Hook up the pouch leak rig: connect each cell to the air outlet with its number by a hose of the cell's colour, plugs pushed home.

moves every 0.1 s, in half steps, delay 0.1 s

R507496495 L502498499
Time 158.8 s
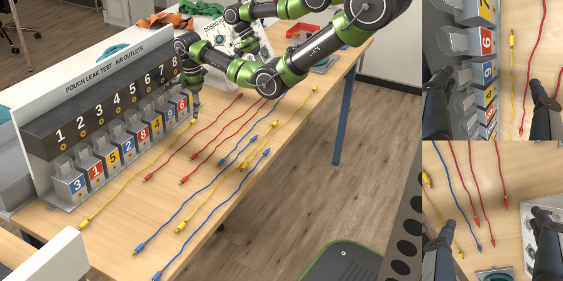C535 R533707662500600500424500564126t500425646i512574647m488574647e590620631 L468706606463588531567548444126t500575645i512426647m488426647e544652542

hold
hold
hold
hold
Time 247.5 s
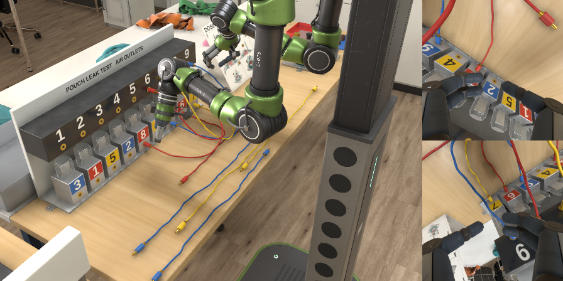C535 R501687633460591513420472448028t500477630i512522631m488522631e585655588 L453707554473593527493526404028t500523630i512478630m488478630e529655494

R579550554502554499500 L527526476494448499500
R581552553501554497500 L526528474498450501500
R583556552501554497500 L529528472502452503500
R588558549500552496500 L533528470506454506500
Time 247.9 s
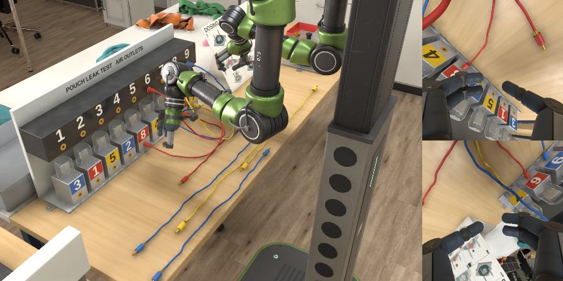C535 R511693641465591523409472469028t500477630i512522631m488522631e591655585 L456711550468593517517524404028t500523630i512478630m488478630e529655493

R588560546500552496500 L536526468507454507500
R592562544498552494500 L536526468508454505500
R591562542498554494500 L536526468508454505500
R590562545497554492500 L536526468508454502500
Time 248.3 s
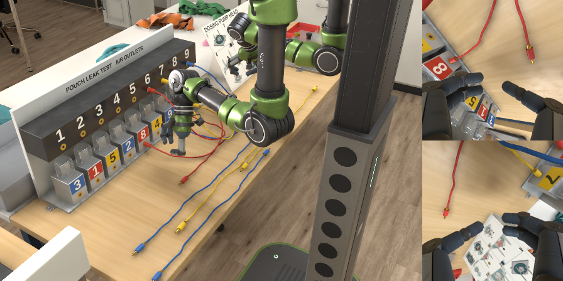C535 R527704650476592532403475499028t500477630i512522631m488522631e594655583 L462716545460591510542528414028t500523630i512478630m488478630e532655489

R590562545496554490500 L536526468507452500500
R592564544495552489500 L536526468506452498500
R594564544495552489500 L536528468505452497500
R593566543495550489500 L537530469502452496500
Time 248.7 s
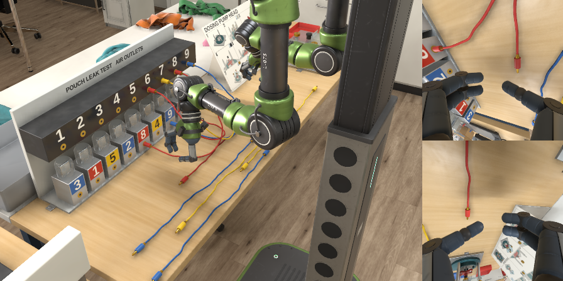C535 R541714657490593535406480527028t500477630i512522631m488522631e593655582 L467720540458591503562531428028t500523630i512478630m488478630e535655486

R588568541495546489500 L536536470498454494500
R570574532497536492500 L528546477495464492500
R550574523497526495500 L518554484491474489500
R528556511 L511544491492486491500
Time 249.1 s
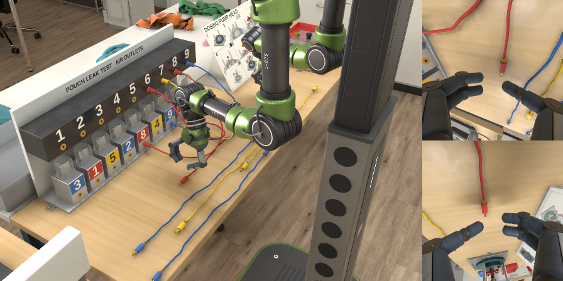C535 R553724663502594534413485547028t500477630i512522631m488522631e589655585 L472725536461592494577529443028t500523630i512478630m488478630e536655485

L506528494
R506512501502502499500
R503502498 L502502496499498498500
hold
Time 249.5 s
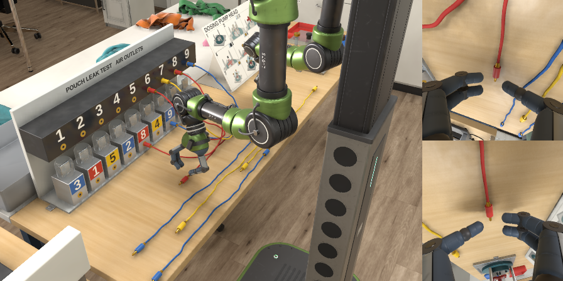C535 R556731664505594533416486553028t500477630i512522631m488522631e588655587 L473731535465593489581524447028t500523630i512478630m488478630e534655487

L502498499
hold
R500502500 L500502500
R497512499500502500500 L497514502497502495500
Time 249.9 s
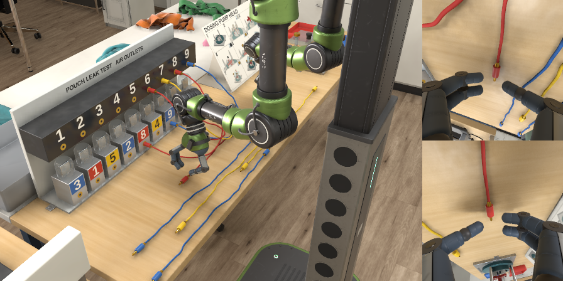C535 R557731664505594533416486553028t500477630i512522631m488522631e588655587 L473731535465593488582524447028t500523630i512478630m488478630e534655488

R496524498 L495526503493502493500
R495536496 L495538503491502489500
R496540498 L497542502490500492500
R499538498 L498538501491498494500
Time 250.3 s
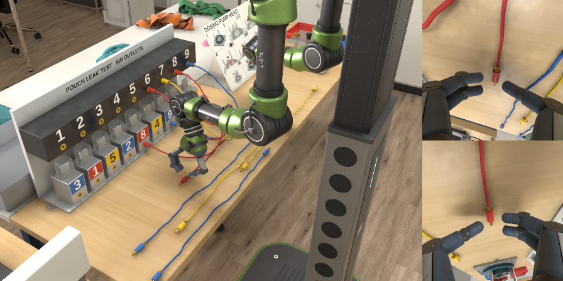C535 R556735664506594533417486554028t500477630i512522631m488522631e587655588 L472735535469594485582519446028t500523630i512478630m488478630e531655491

R501532497 L500530500494498494500
L500520500
L502510499498500497500
hold
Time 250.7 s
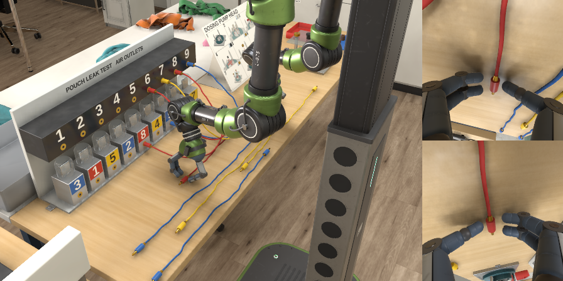C535 R556740664506594533417486554028t500477630i512522631m488522631e586655590 L472740535472594482583514446028t500523629i512478630m488478630e528655495

R502502499
Rt500499500
hold
Rt500504500i500496500m500496500 Lt500496500i500504500m500504500
Ri500495500m500495500 L502502499i500505500m500505500
